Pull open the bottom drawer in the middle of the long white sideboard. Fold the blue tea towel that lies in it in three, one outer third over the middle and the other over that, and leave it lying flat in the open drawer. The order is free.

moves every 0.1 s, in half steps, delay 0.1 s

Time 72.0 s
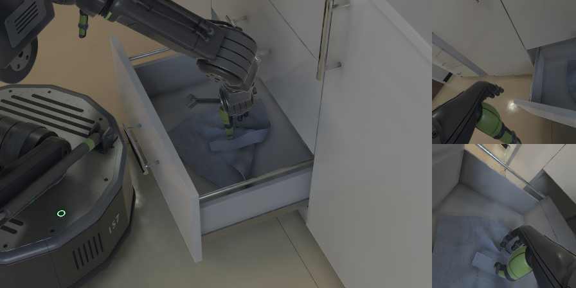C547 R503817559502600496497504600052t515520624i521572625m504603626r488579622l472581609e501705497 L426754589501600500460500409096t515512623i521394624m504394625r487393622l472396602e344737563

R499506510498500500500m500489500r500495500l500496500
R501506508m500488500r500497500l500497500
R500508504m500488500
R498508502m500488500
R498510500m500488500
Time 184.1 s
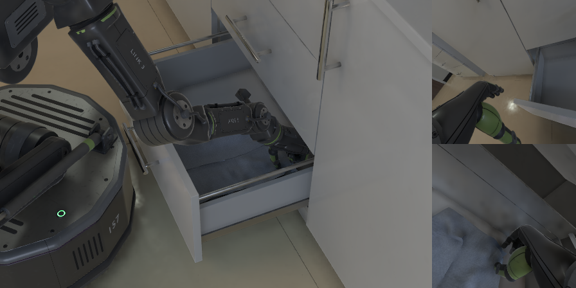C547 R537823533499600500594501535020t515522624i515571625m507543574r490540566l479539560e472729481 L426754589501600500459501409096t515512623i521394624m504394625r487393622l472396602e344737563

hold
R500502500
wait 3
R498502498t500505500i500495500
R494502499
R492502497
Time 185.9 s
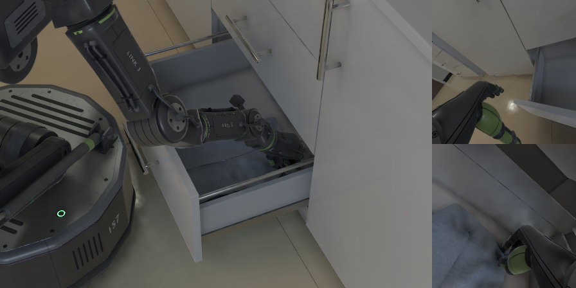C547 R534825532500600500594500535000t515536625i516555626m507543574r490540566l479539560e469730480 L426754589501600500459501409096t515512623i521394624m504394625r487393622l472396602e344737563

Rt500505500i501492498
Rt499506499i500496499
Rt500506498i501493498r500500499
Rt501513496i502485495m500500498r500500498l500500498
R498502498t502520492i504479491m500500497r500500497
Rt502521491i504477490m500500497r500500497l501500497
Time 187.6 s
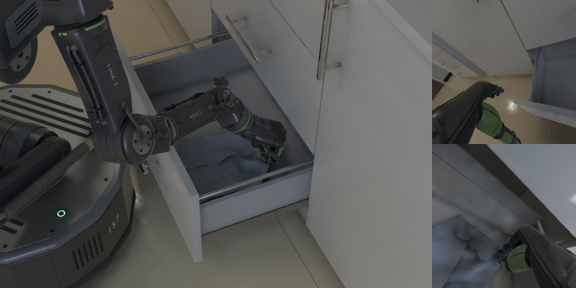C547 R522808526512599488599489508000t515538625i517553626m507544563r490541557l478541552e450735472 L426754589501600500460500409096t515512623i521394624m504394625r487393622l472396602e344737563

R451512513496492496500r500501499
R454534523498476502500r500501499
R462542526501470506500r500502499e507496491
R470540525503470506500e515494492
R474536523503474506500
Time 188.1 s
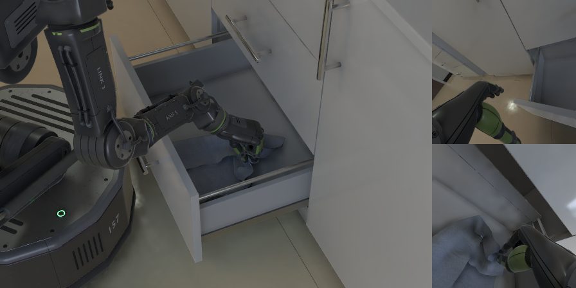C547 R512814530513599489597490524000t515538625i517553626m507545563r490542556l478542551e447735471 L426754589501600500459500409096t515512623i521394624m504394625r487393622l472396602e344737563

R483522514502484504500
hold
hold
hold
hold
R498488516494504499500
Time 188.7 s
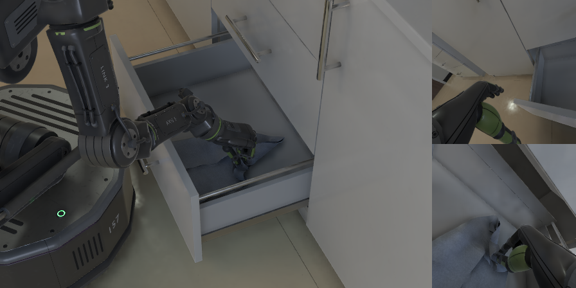C547 R509819532512599492594492533000t515538625i517553626m507545563r490543556l478542551e448734471 L426754589501600500459500409096t515512623i521394624m504394625r487393622l472396602e344737563

R495478533489510495500
R491478547485512493500
R487484552483510492500e500516560
R485490556481506490500e516512561
R488496558481502492500e524508562
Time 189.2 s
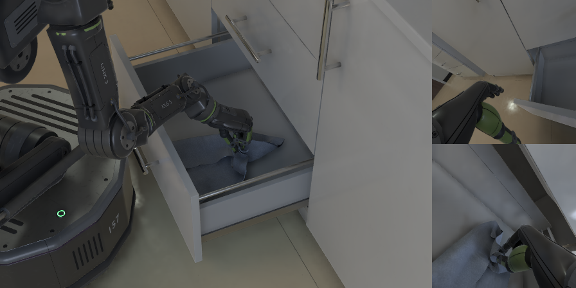C547 R507814543517596477596489527000t515538625i517553626m507545563r490543556l478542551e448738484 L426755589501600500460500409096t515512623i521394624m504394625r487393622l472396602e344737563

R488500559483496496500e526502562
R488502558484490498500e520500558
R487502552486490497500e517498553
R488502543488490499500e518496544
R494500525e515496525
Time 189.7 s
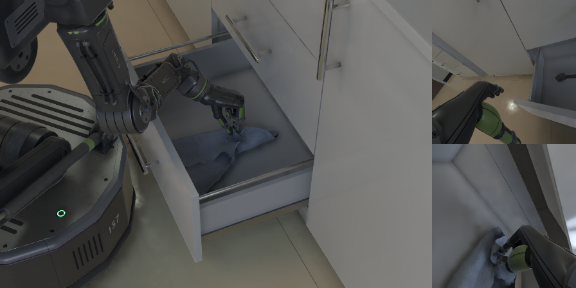C547 R504815557522591466593490534000t515538625i517553626m507545563r490543556l478542551e453738499 L426754589501600500459500409096t515512623i521394624m504394625r487393622l472396602e344737563

hold
hold
R500498500
hold
hold
R519496490508500503500
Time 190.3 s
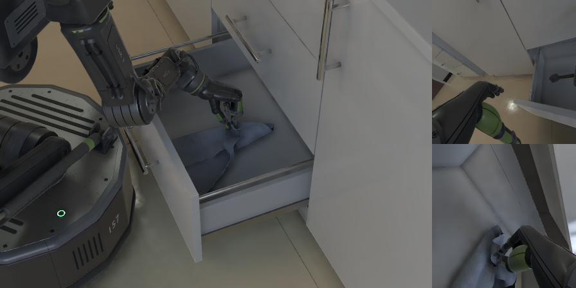C547 R504815558522591466593491535000t515538625i517553626m507545563r490543556l478542551e454738500 L426755589501600500460500409096t515512623i521394624m504394625r487393622l472396602e344737563

R540494480519500506500
R556494472525498510500
R559494470527498511500
R561496468525498510500
R561498468525498508500
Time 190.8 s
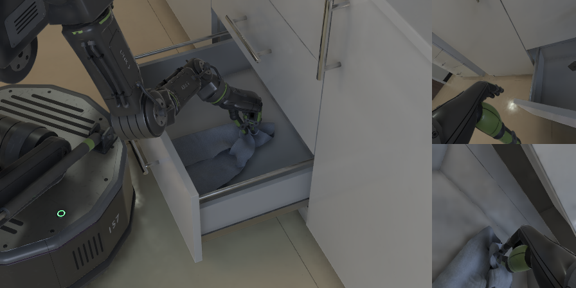C547 R519814551514598488594491534000t515538625i517553626m507545563r490543556l478542551e461735487 L426754589501600500459500409096t515512623i521394624m504394625r487393622l472396602e344737563

R559504464523498506500
R557508462519500504500
R548510459514500503500e525482471
R540508456512500501500e523482472
R530508455508500501500e516486474
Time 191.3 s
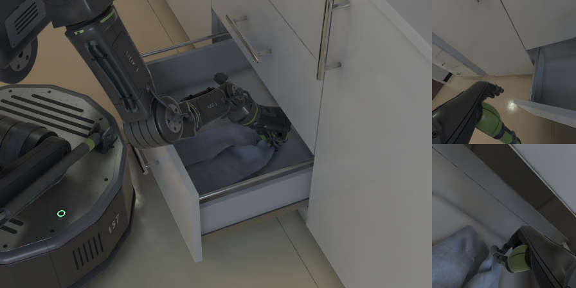C547 R531816542511599502594489533000t515538625i517553626m507545563r490543556l478542551e469730479 L426754589501600500459500409096t515512623i521394624m504394625r487393622l472396602e344737563

R520508462504500502500
R512504477
hold
R500498500500500500500
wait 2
R503510492497498506500
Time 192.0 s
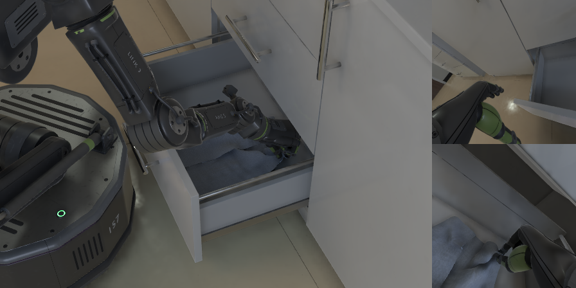C547 R534818536510599504594489533000t515538625i517553626m507545563r490543556l478542551e470729476 L426754589501600500459501409096t515512623i521394624m504394625r487393622l472396602e344737563

R506520483493496515500
R508522479493496515500
R504522481495498513500
R501522490497498506500
R501518494
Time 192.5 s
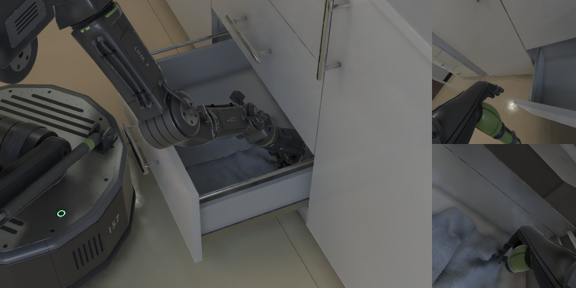C547 R535824532499600500594501535000t515538625i517553626m507545563r490543556l478542551e476726478 L426754589501600500459501409096t515512623i521394624m504394625r487393622l472396602e344737563

R498510498
hold
hold
Ri503478491
R500504500t501511495i501488495m500500502r500499502l500499501
R504504500t500494499i498510501m500499507r500499504l501499503
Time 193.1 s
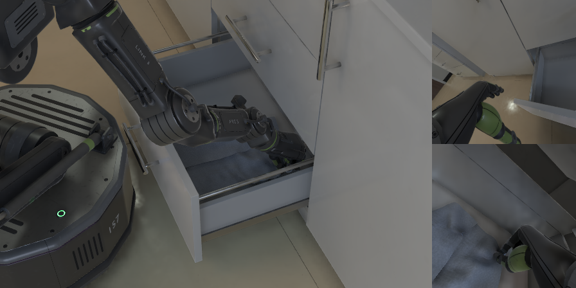C547 R535825532499600500593501536000t515537625i516552626m507545564r490542557l478541551e476727480 L426754589501600500459501409096t515512623i521394624m504394625r487393622l472396602e344737563

R504502500t500483500i498522501m500499507r500497507l501498507
R504502502t500480500i498524499m500500506r500498508l500499505
R504502502t500483500i499524498m500501504
R504502502i500517497m500500502l500500502
R504500502t500495500i500511498m500499503
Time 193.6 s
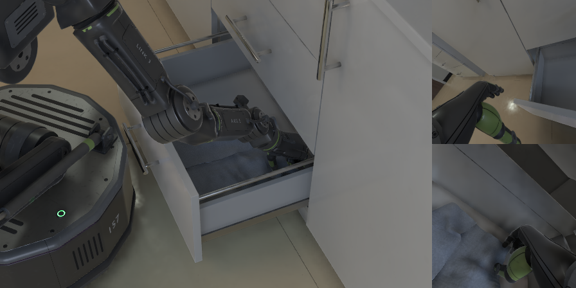C547 R536825532499600500593501536028t515519624i515579624m507544572r490540565l478540557e476727481 L426754589501600500459500409096t515512623i521394624m504394625r487393622l472396602e344737563

R504500502i500500501r500500501
R506500501i500494502l500500501
R506500501
R506500503i500495501l500499501
R504502504500500500500t500502500
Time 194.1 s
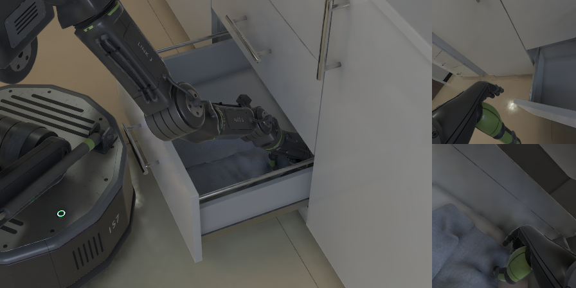C547 R538825533499600500594501535030t515514624i515576625m507543574r490540566l478540559e477726482 L426754589501600500459501409096t515512623i521394624m504394625r487393622l472396602e344737563

R504500504t500503500
R504500502t500504500
R506502501
R504500504t501503500
R502500502
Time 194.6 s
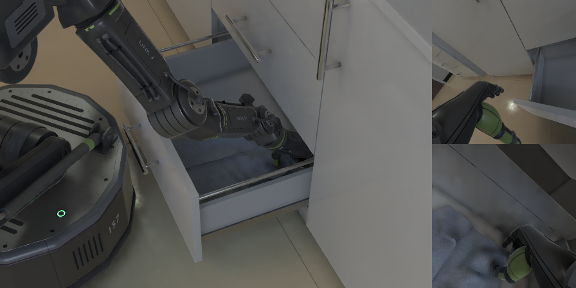C547 R539825533499600500593501535026t515518624i515574625m507543574r490540566l478539560e478726484 L426754589501600500460501409096t515512623i521394624m504394625r487393622l472396602e344737563

Ri500502500
Rt500502500i500503500
hold
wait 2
R500484500500504500500t500505500i500496500
R500472496500508500500i500495500
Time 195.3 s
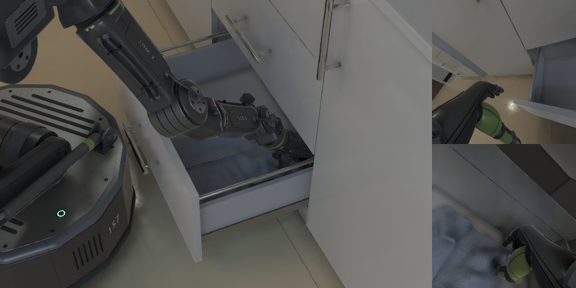C547 R539824533499600500594501534024t515520624i515576625m507543574r490540566l478539560e479726483 L426754589501600500460500409096t515512623i521394624m504394625r487393622l472396602e344737563

R503480490500516500500t500505500
R503500486498522500500t500504500i500495500
R501518492500516500500t500507499i501492499r500500499l501500499
R500524498t500501500i500497500r499500500l501500500
R500516502t500508498i501491498m500500499r500500499l500500499
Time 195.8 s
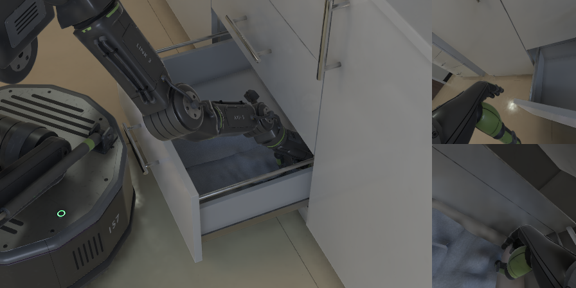C547 R540825531499600500597501523012t515527624i516566625m507543574r490540566l479539559e476727484 L426754589501600500459501409096t515512623i521394624m504394625r487393622l472396602e344737563

Rt499498500i499502500m499500500r500501500l500500501
Rt500498501i499503501
Rt500495501i499506501r500500501
R498502498498500500500t500495501i499505501
Rt500495501i499505501
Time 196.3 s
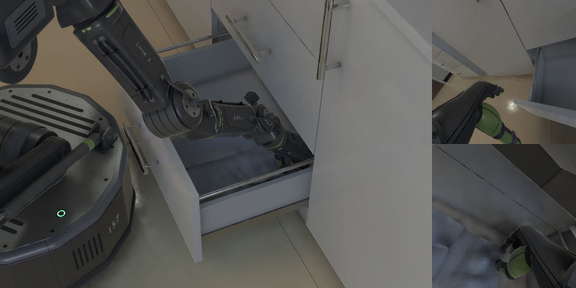C547 R540825531499600500597501523014t515526624i515567625m506543574r490540567l479539560e476728485 L426754589501600500460501409096t515512623i521394624m504394625r487393622l472396602e344737563

hold
R498500498
R498488498498496500500
R496476500498492500500
R495482507500484500500t500501500i500499500
R491500511500480500500t500502500
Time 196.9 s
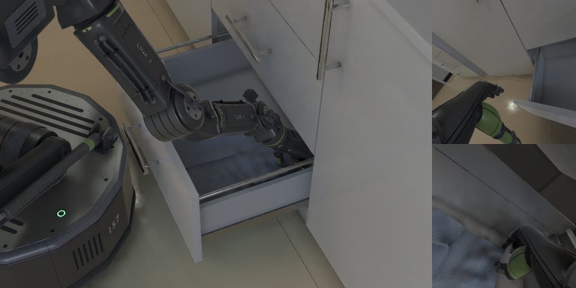C547 R539822532499600499595501531018t515524625i515570626m506543574r490540567l479539560e477726481 L426754589501600500459501409096t515512623i521394624m504394625r487393622l472396602e344737563

R495516507498486500500i500498500
R496522502
R498514502500498500500
hold
Ri500500499
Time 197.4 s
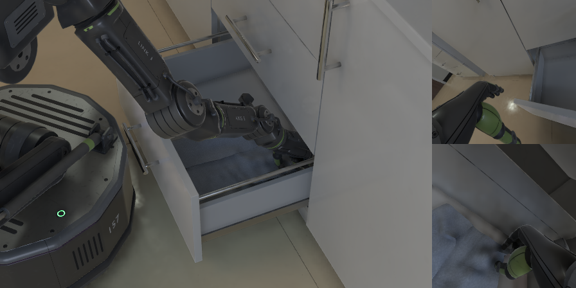C547 R539825533499600499594501535015t515525625i515568626m506543574r490540567l479539560e478726483 L426754589501600500459501409096t515512623i521394624m504394625r487393622l472396602e344737563

Rt500501499
R496506498t501507500i501494500
R494504497t501506500i500496501
R491502495i500496500
R491504495t500506500i500494500
R491504495t500505500i501493500
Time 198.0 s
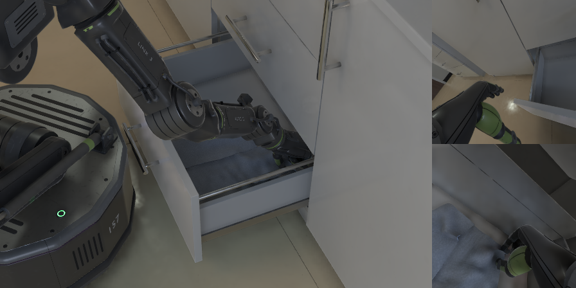C547 R538825533499600499594501535005t515532625i515562626m506543574r490540567l479539560e477726482 L426754589501600500460501409096t515512623i521394624m504394625r487393622l472396602e344737563

R491504495t500505500
R491504495t500506500i501493500
R490504497t500505500i501493500
R490504497t500505500i501492499
Rt500506500i501491498
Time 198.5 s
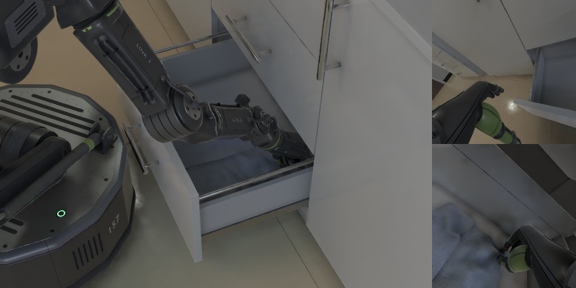C547 R536825532499600499594501535000t515538625i516556627m506543574r490540567l479539560e476727481 L426754589501600500459501409096t515512623i521394624m504394625r487393622l472396602e344737563

R496504496t500507500i501491498
Rt500504499i501494499
Rt501511496i502486496m501500499r500500498l500500498
Rt502518492i504478492m501500497r500500497l501500497
Rt502523491i504476490
